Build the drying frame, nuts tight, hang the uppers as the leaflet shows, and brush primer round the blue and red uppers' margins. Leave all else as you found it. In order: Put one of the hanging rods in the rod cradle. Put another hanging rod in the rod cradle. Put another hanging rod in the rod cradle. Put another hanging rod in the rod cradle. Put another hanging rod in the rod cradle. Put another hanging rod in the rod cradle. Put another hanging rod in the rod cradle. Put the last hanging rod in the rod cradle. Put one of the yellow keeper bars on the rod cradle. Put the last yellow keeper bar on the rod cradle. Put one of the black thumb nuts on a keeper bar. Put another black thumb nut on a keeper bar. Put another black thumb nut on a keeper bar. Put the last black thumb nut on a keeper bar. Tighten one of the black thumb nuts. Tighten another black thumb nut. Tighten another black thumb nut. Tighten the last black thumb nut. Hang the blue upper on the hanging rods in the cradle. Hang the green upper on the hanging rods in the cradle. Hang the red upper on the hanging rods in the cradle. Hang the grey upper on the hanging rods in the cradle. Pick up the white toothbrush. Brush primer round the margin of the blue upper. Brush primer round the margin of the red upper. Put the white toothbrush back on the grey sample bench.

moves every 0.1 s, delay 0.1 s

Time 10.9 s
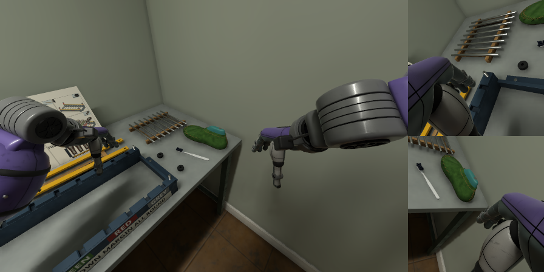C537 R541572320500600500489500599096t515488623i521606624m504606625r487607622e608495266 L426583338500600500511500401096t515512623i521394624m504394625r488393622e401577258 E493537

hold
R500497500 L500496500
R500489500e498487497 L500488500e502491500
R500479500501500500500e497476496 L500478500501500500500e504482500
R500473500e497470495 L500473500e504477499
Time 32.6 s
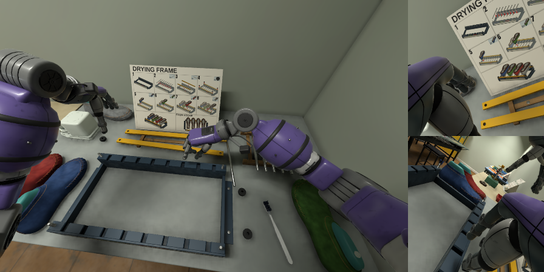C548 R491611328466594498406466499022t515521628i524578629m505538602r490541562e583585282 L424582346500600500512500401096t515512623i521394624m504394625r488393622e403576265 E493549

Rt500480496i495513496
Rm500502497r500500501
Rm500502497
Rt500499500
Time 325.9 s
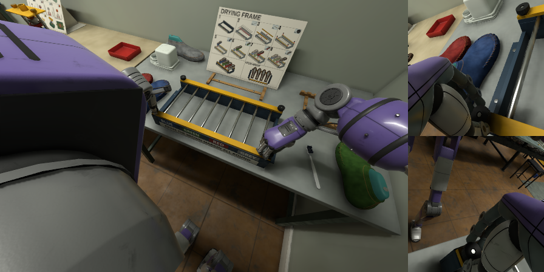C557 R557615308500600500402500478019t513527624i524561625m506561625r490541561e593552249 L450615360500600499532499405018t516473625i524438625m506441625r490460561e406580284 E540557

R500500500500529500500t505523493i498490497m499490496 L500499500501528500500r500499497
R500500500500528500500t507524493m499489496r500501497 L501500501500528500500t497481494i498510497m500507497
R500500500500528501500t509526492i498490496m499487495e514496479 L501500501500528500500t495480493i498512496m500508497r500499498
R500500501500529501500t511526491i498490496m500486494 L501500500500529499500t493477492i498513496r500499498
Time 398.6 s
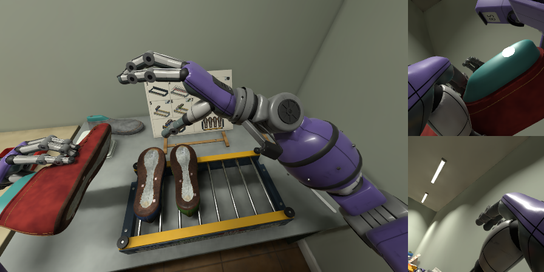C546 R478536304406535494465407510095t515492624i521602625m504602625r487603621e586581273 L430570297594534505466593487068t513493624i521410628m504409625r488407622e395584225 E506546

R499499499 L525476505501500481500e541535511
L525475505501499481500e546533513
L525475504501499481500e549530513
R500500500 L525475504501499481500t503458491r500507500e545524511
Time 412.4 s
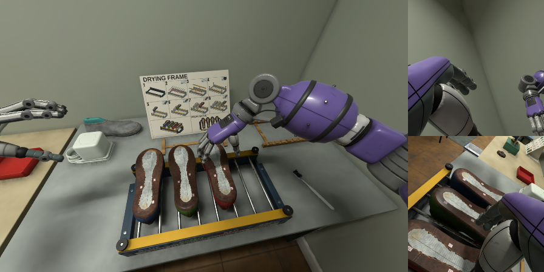C546 R514594322503600491402501483094t515492624i521601625m504602626r487602622e590555288 L423557309583547530466585460092t515507625i521400625m504399626r487399621e405594232 E506546

B506530449
L499500500 B507531447
B507530449
R501501501 B506526456
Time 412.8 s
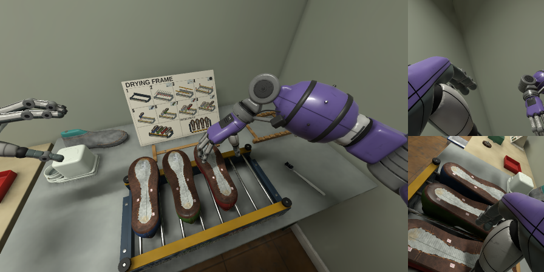C546 R514594322503600491402501483094t515492624i521601625m504602626r487602622e591555288 L423558309583547529467585460092t515507625i521400625m504399626r487399621e406594231 E506546

B504519467
B502511479
hold
hold
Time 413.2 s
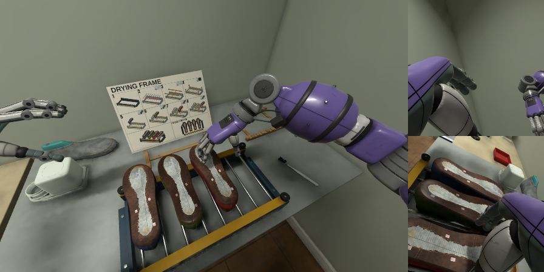C546 R515595322503599491402502483094t515492624i521601625m504602626r487602622e591555287 L423558309584547529467585460092t515507625i521400625m504399626r487399621e405594233 E506546

hold
hold
hold
hold
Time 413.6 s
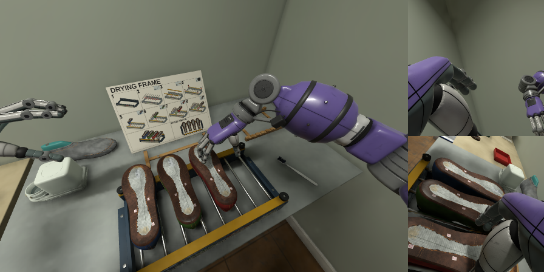C546 R515595322503600491402501483094t515492624i521601625m504602626r487602622e591555286 L423558309583547529467585460092t515507625i521400625m504399626r487399621e405594233 E506546

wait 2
E500513
E500537
E500561
E500568
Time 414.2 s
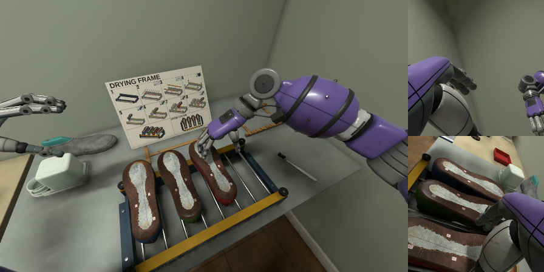C548 R515594323503600491402501483094t515492624i521601625m504602626r487602622e591554287 L423557309583547530467585460092t515507625i521400625m504399626r487399621e405593234 E506549

E500551
hold
hold
hold
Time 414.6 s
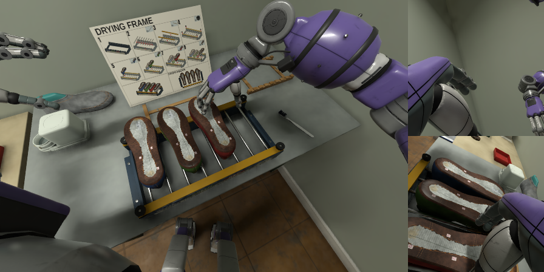C562 R514590326503600491402501482094t515492624i521601625m504602626r487602622e591550290 L423554312583547530467585460092t515507625i521400625m504399626r487399621e405590236 E506562

hold
hold
hold
L492506506496496502500t500501500i500499500m500499500r500499500
L484513513493491505500
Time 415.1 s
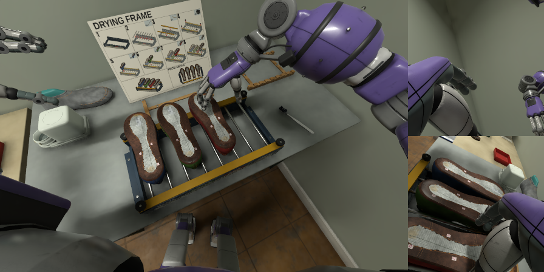C563 R514590326503600491402501482094t515492624i521601625m504602626r487602622e591550290 L423554313583547530467585459092t515507625i521400625m504399626r487399621e405590237 E506563

L479517517491488506500i500499500
L477518518489487506500
L476519519488486507500
L475520520488485508500
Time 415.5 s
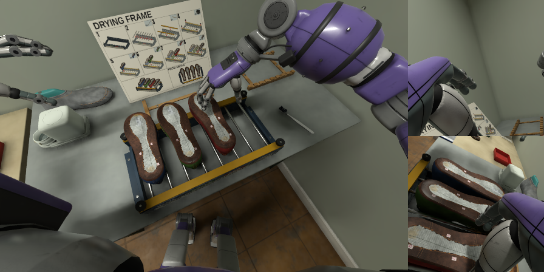C563 R514590326503600491402501482094t515492624i521601625m504602626r487602622e591550290 L413562320573559535468574441094t515508624i521398625m504398626r487398621e401586235 E506563

L476520521489485508500
L476519521489486507500
L476519521489486508500
L476519520489486508500
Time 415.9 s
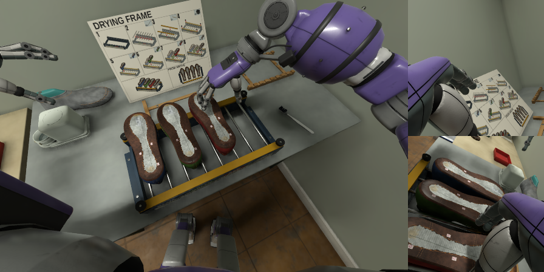C563 R514590326503600491402501482094t515492624i521601625m504602626r487602622e591550290 L402571329557573538475559423094t515508624i521398625m504398626r487398621e396582234 E506563

L476519520489486507500
L476520521489485507500
L477520521489485508500
L477520521489486508500
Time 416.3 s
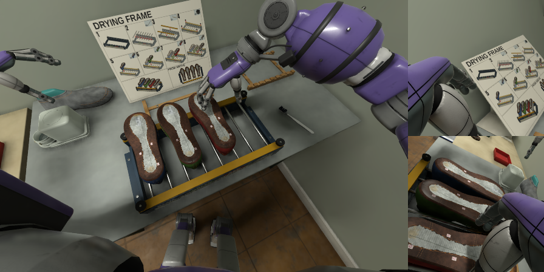C563 R514590326503600491402501482094t515492624i521601625m504602626r487602622e591550290 L391580338541584535487543411094t515508624i521398625m504398626r487398621e391576236 E506563

L476519521489486508500
L476520522488486507500
L477520522488486507500
L476520522489486508500
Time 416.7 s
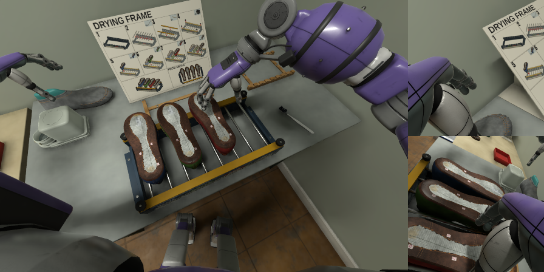C563 R514590326503600491402501482094t515492624i521601625m504602626r487602622e591550290 L380589347525593526503526403094t515508624i521398625m504398626r487398621e386569241 E506563

L477520522489486508500
L477520522489486507500
L475520522489485507500
L476520522490486507500
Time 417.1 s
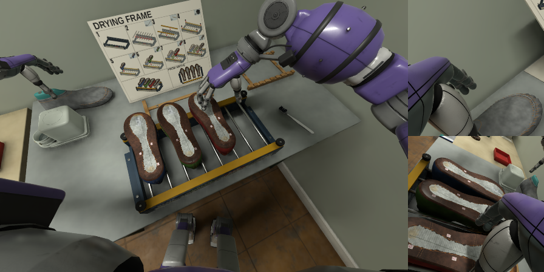C563 R514590326503600491402502482094t515492624i521601625m504602626r487602622e591550290 L369598356511599513521510403094t515508624i521398625m504398626r487398621e383560252 E506563

L478518520490487507500
L483515517491490506500
L492508510495495504500
hold
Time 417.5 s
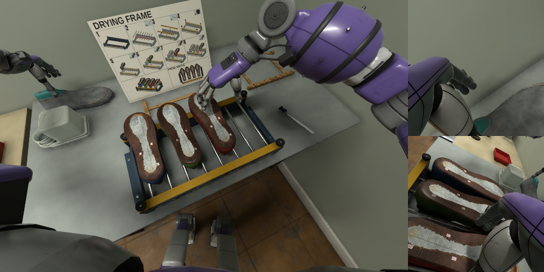C563 R514590326503600491402502482094t515492624i521601625m504602626r487602622e591550290 L360605363501600500537500407094t515508624i521398625m504398626r487398621e387560267 E506563

hold
hold
L500511501501499500500
L500523502500498500500
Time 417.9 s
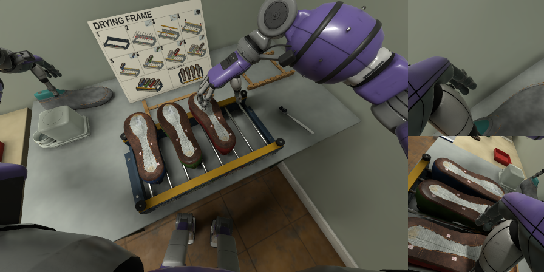C563 R514590326503600491402501482094t515492624i521601625m504602626r487602622e591550290 L360605363500600500537500407094t515508624i521398625m504398626r487398621e388560269 E506563

L501530502500498500500
L500529502
L500530501500499500500
L500527501500498500500
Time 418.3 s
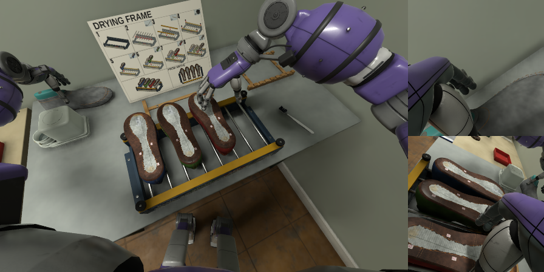C563 R514590326503600491402501482094t515492624i521601625m504602626r487602622e591550290 L360618364500600500539500408094t515508624i521398625m504398626r487398621e391564270 E506563

L501522501
L501515501
L500508500
hold
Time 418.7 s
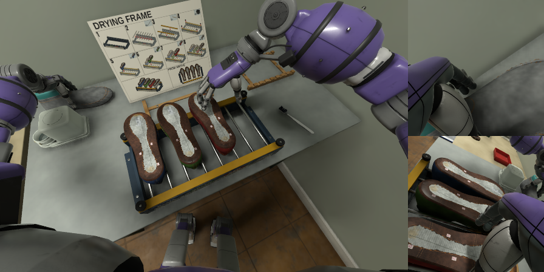C563 R514590326503600491402501482094t515492624i521601625m504602626r487602622e591550290 L360627364500600500541500409094t515508624i521398625m504398626r487398621e394567273 E506563

L500500500
hold
Lt500498500i500503500m500502500r500504500
Lt500495500i500506500m500504500r500506500
Lr500506500
Lt500496500i500505500m500504500r500506500
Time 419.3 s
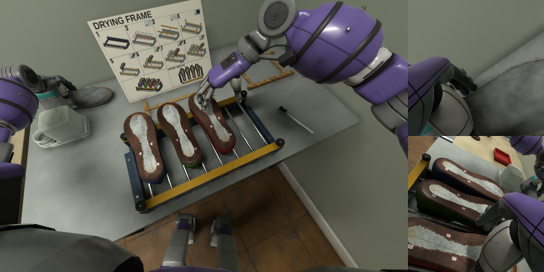C563 R514590326503600491402501482094t515492624i521601625m504602626r487602622e591550290 L360627364500600500541500409087t515504625i521403625m504401626r487403621e395568273 E506563

Lt500496500i500505500m500504500r500506500
Lt500495500i500505500m500504500r500506500
Li500505500m500504500r500506500
Lt500496500i500505500m500504500r500506500
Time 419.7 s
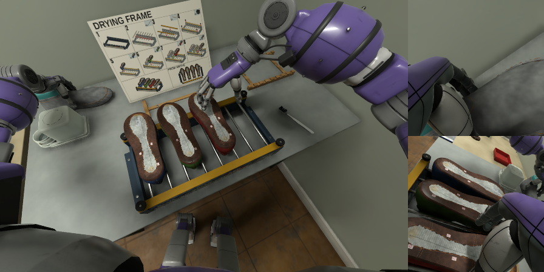C563 R514590326503600491402501482094t515492624i521601625m504602626r487602622e591550290 L360627364500600500541500409077t515499625i521409625m504405626r487410621e395568273 E506563

Lt499500500i500505500m500504500r500506500
Li501500500m500505500r500506500
Li500499500m500505500r500500501
Lm500505500r500499500
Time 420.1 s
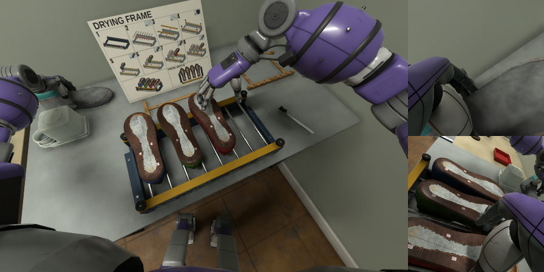C563 R514590326503600491402501482094t515492624i521601625m504602626r487602622e591550290 L360627364500600500541500409073t515500624i521411625m504411626r487415621e395568273 E506563

Lm500505500
Lt500492500i500505500m500502499r500501500
Lt501475500i500514500m500506499r501503500
Lt502459495i500522498m500510498r501506500
Lt503456493i499523498m500513498r501506500
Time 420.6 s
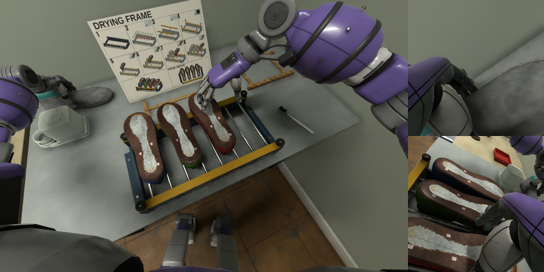C563 R514590326503600491402501482094t515492624i521601625m504602626r487602622e591550290 L360627364500600500541500409070t515498624i521413625m504413625r487414622e394568273 E506563

Lt503457492i499525497m500515497r500507500
R500500500500500501500 L500498500
R500497502501501506500 L500486500
R501493504502501511500 L500470500
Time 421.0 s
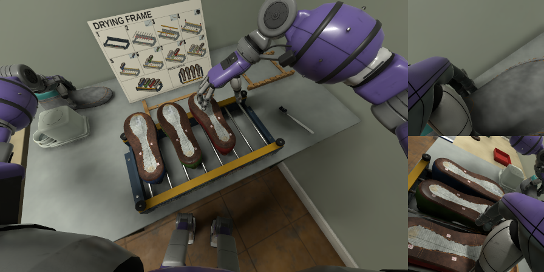C563 R514590326503600491402501482094t515492624i521601625m504602626r487602622e591550290 L360626364500600500541500409067t515495625i521413625m504413625r487414622e394567273 E506563

R502491505503502515500 L499454501
R501490505503502517500 L500446500
R501490506503502518500 L500442500
R501491506503502519500 L500441500
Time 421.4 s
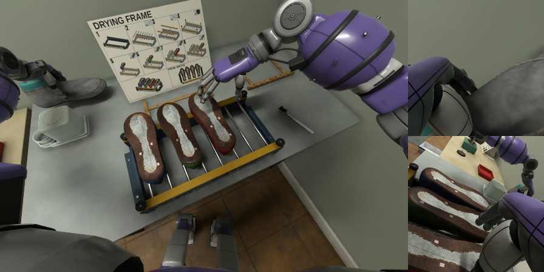C563 R514586328482598495403481484094t515492624i521601625m504602626r487602622e595554286 L360610364500600500541500409067t517495625i521413625m504413625r487415622e390562270 E506563

R501491506503502519500 L500442500t500458492m501515498
R501491506503502518500 L501441499
R500491506503503518500 L503441499500500499500
R500491506503503519500e501515488 L507443499498499497500
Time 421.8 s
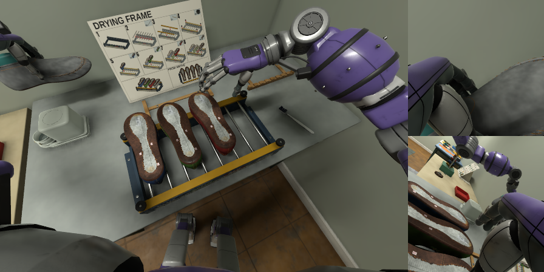C563 R513582331456590500411457486094t515492624i521601625m504602626r487602622e597561280 L360586364500600500541500409067t517495625i521413625m504413626r487415622e386554271 E506563

R501492506503502519500 L518450497496498494500
R501492506503502518500 L529457496494496490500t499458492
R500492505503502518500 L539472496492495487500
R499492506504502518500 L543484495491495485500
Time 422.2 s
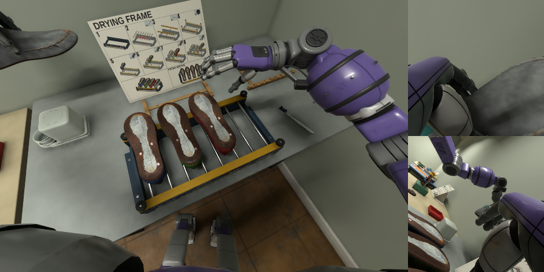C563 R512578334433574506426434486094t515492624i521601625m504602626r487602622e597568275 L368565363509599495543492410067t516495625i521413625m504413626r487415622e387546277 E506563

R499493506503502518500 L545496495490495484500
R499492506503502518500 L546501495490495483500e509503512
R499492506503502518500 L546503495490494483500e507503507
R499492506503502519500 L546504494490494484500e503499504
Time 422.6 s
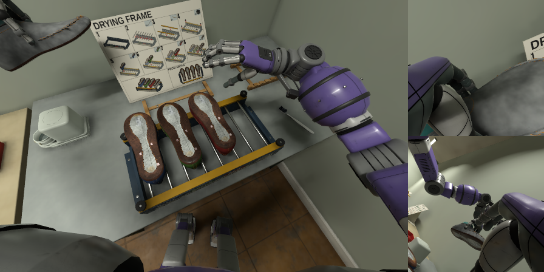C563 R511573337416553511446417484094t515492624i521601625m504602626r487602622e592576272 L387561360532593483546470417067t515495625i521413625m504413626r487415622e391546283 E506563

R498491506503502519500e476520496 L546504494490495484500e500496500
R498493506503503518500e469523496 L546505494490495483500e498496499
R498494505503502516500e469520497 L545504494490494483500e498496498
R498495504503502513500e476512499 L545505494490494484500e500500499
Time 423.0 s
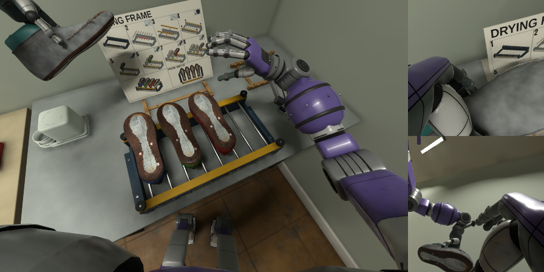C563 R510568340405527516470406482094t515492624i521601625m504602626r487602622e581585270 L408563357554580474542447426067t515495625i521413625m504413626r487414622e391545284 E506563

R499497502501501508500e487506499 L546506493490494484500e504507502
L547505494490494483500e507513503
L546505494490494483500
L547506493490494483500
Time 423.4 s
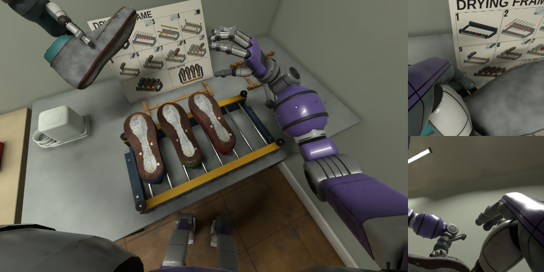C563 R510567341403514518482404480094t515492624i521601625m504602626r487602622e575589270 L428565354573561469534428439067t514495625i521413625m504413626r487414622e393548285 E506563

L546506493491494484500
L547505493491494484500
L547505492490495484500
L547506492490495483500
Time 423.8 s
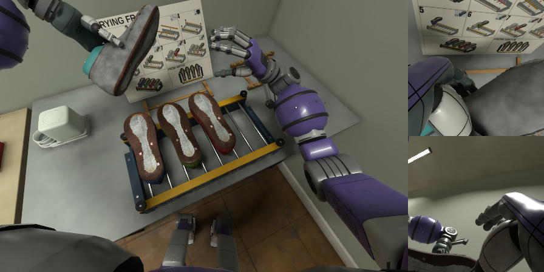C563 R510567341403515518482404480094t515492624i521601625m504602626r487602622e575589270 L449567351588537470520414453067t514495625i521413625m504413626r487414622e396556285 E506563

L546506493491494484500
L547506492490494484500
L546505492490495484500
L547506492490495484500
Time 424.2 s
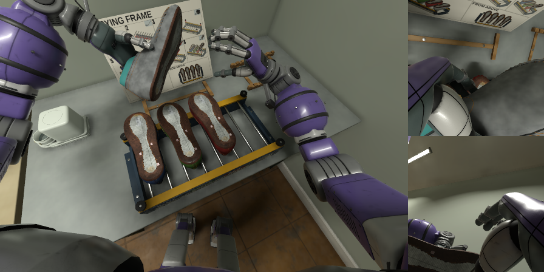C563 R510567341403515518482404480094t515492624i521601625m504602626r487602622e575589270 L469569348596511474502406467067t514495625i521413625m504412626r487414622e402566284 E506563

L541504493492495486500
L534503494494496489500
L519502497496497493500
hold
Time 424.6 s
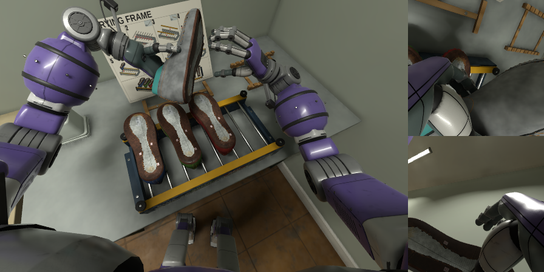C563 R510567341403515518482404480094t515492624i521601625m504602626r487602622e575589270 L487570345597488481484404478067t514495625i521413625m504412626r487414622e409576282 E506563

L499499500500500500500
hold
R498501500
R487503502501500500500
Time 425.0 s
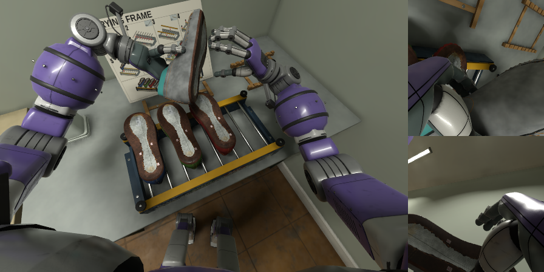C563 R510567341403515518482404480094t515492624i521601625m504602626r487602622e575589270 L489570345597485482482404480067t514495625i521413625m504412626r487414622e410577282 E506563

R475505504
R469505505501500499500
R473504504
R484502502 Lt503459492i499526497
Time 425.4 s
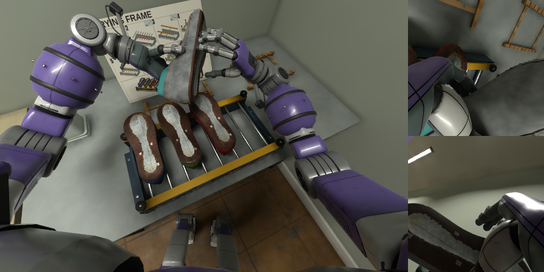C563 R501569343403515518481404479094t515492624i521601625m504602626r487602622e569589272 L489570345597486482482404480067t514495625i521413625m504412626r487414622e410577282 E506563

hold
R500500500
hold
Rt500502500i500497500m500498500r500497500
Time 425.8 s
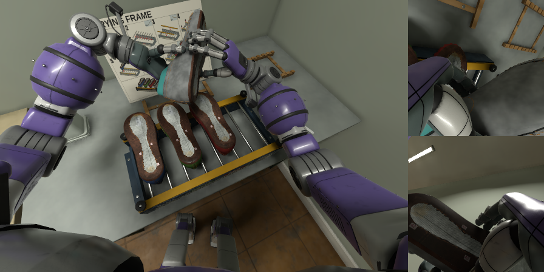C563 R497569344403515518481404479094t515492624i521601625m504602626r487602622e566589273 L489570345597486482482404480067t515495625i521413625m504412626r487414622e410577282 E506563

Rt500505500i500495500m500496500r500495500
Rm500496500r500495500
Rt500504500i500496500m500495500r500495500
Rt500505500i500496500m500495500r500495500
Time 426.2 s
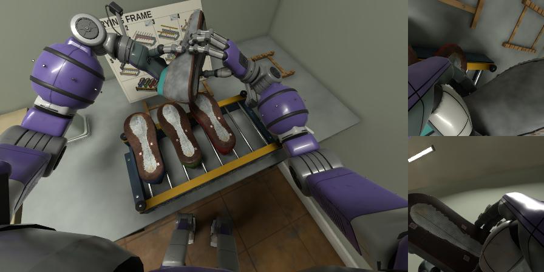C563 R497569344403515518481404479085t515497624i521596626m504598625r487598622e566589273 L489570345597486482482404480067t515495625i521413625m504412626r487414622e410577282 E506563

Rt500505500i500496500m500495500r500499500
Rt500505500i500496500m500495500r500501500
Rt500501500i500496500m500495500r500501500
Rt500499500i500496500m500501500
Rt501515501i500493501m500496500r500498500
Rt502533498i500485500m500492499r500495501
Rt503546493i500477499m500486499r500493501
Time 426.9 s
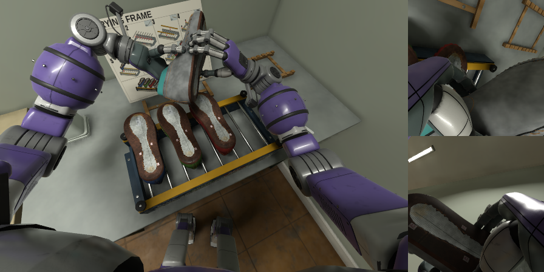C563 R497569344403515518481404479076t515501625i521591626m504593626r487597621e566589273 L489570345597486482482404480067t515494625i520412625m504412626r487414622e410577282 E506563

Rt502543493i499476499
Rt502543492i499475498m500486498 Lt500459492
hold
Rt502542492r501494500
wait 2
Lt499469496i500520498m501512498r500505499
Lt499489500i500507500m500504500r500502500
Lt500501500i500499500m500499500r500499500
Lt500501500i500499500m500499500r500499500
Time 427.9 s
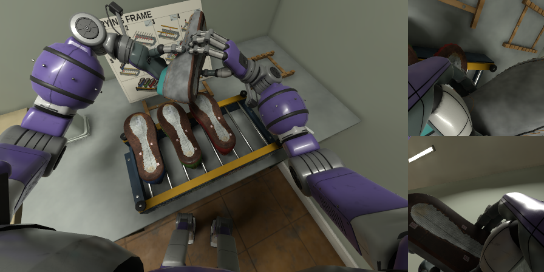C563 R497569344403515518481404479072t515504625i520590626m504592625r487595622e566589274 L489570345597486482482404480068t516495625i521412625m504412626r487414622e410577282 E506563

L501500499t500502500i500499500m500499500r500498500
Rt501543492i500477498m500487499r500493500 Lt500502500i500499500m500499500r500498500
L500500500t500506500i500496500m500496500r501493500
Lt500510499i500491500m501489499r501490499
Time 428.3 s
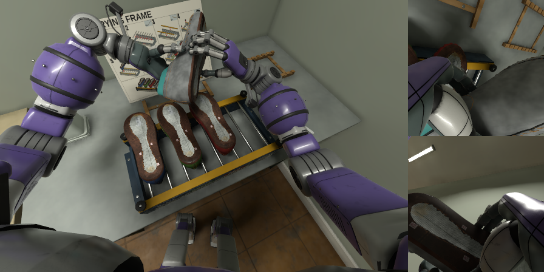C563 R497569344403516519481404479072t516503625i521590625m504592625r487595621e566589273 L489570345597486482482404480074t516497625i520408625m503409626r486411622e410577282 E506563

Lm501489499r501488500
Li501494500m501493499r500493500
Li500499500m500499500r500498500
Li500501500m500502500
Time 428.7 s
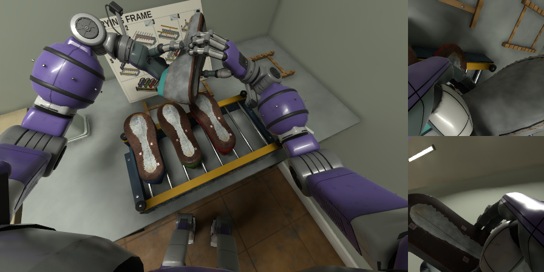C563 R497570344403516518480404479072t515502624i521589625m504591625r487594621e566589273 L489570345597485482482404479093t516506624i521399625m504398625r487398622e410577282 E506563

hold
hold
L498500500
L489502501
L477504504
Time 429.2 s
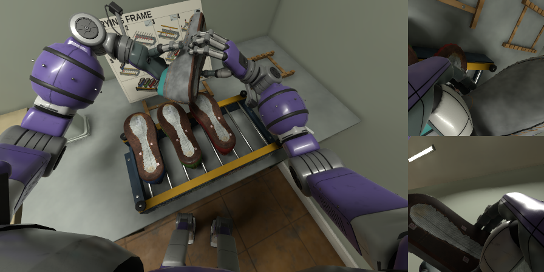C563 R497569344403516518481404479072t515502624i521589625m504591625r487594621e566589273 L488570345597485482482404480092t515507624i521400625m504399625r487399621e410577282 E506563

L465505507
L461505510
L465503518
R501499500500500500500 L473500526
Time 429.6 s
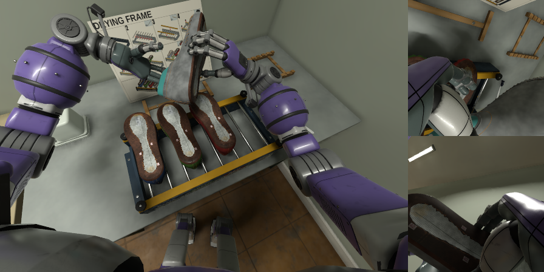C563 R497569344403516519481404479072t515502624i521589625m504591625r487594621e567589274 L473573349597485482482404480092t515507624i521400625m504399625r487399621e406574280 E506563

R508499502500498495500 L485498529
R514499505501496490500 L495497527
R520499506502494486500 L501497516
R522500507501493484500e521473520 L501499505
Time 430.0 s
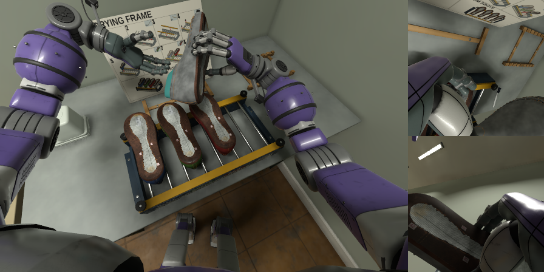C563 R501570345404525515472407477072t516502624i521589625m504591625r487594621e570586276 L468572360597485481481404480092t515507624i521400625m504399625r487399621e409569289 E506563

R522500507501492482500t500545492i500479499m501489499r501494501e520470521
R521500507501492482500
R521500506501493482500
R520500506501493483500 L500499500
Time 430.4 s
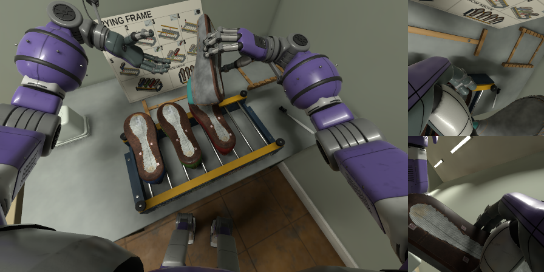C563 R510572347413550505451418471072t515502624i521589626m505591625r488594622e577575284 L468572361597485482482404480092t515507624i521400625m504399625r487399621e410569290 E506563

R520501504501493483500r500495500
R518503502501494483500
R517504500501495482500
R516505498500496482500
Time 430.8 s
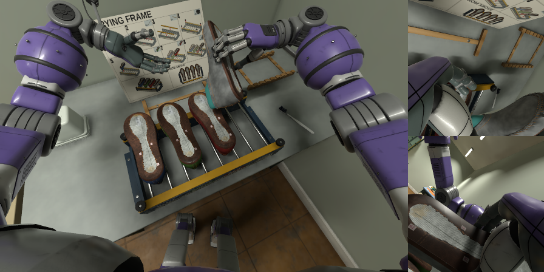C563 R519574349429571498434433465072t515502624i522589626m505591625r488594622e580564291 L468572361597485482482404480092t515507624i521400625m504399625r487399621e410569290 E506563

R515506496500496482500
R514508493500496481500
R512509491500497481500e512487498
R512510489500499481500e513490497
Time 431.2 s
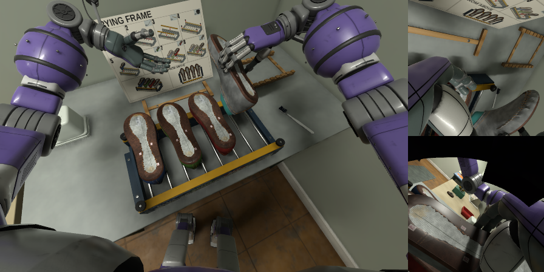C563 R526579346452588494420454460072t515503624i521589626m505591625r488595622e582557292 L468572361597485482482404480092t515507624i521400625m504399625r487399621e410569290 E506563

R510511487500499481500e512494495
R509513484500500481500
R508514484500500481500
R508513485499500482500
